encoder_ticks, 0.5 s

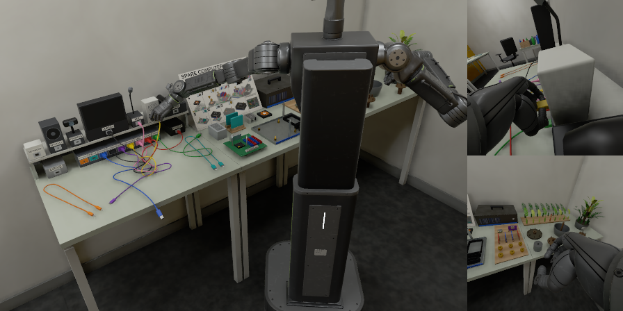R joints -15 50 20 127 66 -67 33, 421 -299 263, 5 50 -87, 100 -9 0, 8, tips 15 25 91, 15 55 92, 5 36 62, -8 34 56, -18 33 50. L joints 62 23 108 49 57 37 -74, 344 755 116, 20 42 -89, 82 -57 -9, 0, tips 8 -34 88, 15 -55 93, 5 -37 53, -9 -36 47, -18 -35 43. Torso joints 822. Base. Camera -1231 182 935, 83 11 -54, 10 -99 -5
1877,2619,2275,3493,2802,1288,2429,8,15,25,91,15,55,92,5,36,62,-8,34,56,-18,33,50,2758,2309,3276,2611,2695,2470,1203,0,8,-34,88,15,-55,93,5,-37,53,-9,-36,47,-18,-35,43,822,0,0,2048

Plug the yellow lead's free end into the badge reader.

1881,2619,2271,3487,2803,1290,2427,8,15,25,91,15,55,92,5,36,62,-8,34,56,-18,33,50,2759,2313,3262,2586,2687,2485,1219,0,18,-56,71,22,-24,68,5,-37,53,-9,-36,47,-18,-34,43,823,0,0,2048
